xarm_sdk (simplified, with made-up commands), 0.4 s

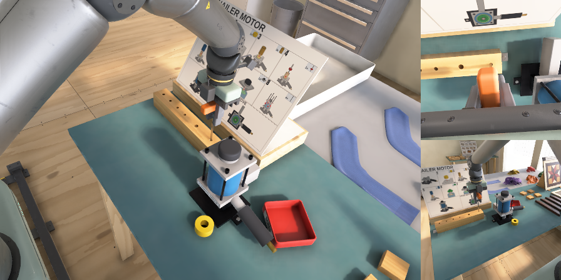R 614 89 959, -3 0 -100, 0 -100 0, 19. Camera 200 -342 1474, 49 51 -71, 78 -62 9
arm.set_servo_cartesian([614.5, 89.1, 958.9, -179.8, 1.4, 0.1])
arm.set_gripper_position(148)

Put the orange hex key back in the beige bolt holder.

arm.set_servo_cartesian([614.4, 89.2, 923.7, -179.7, 1.5, 0.1])
arm.set_gripper_position(0)
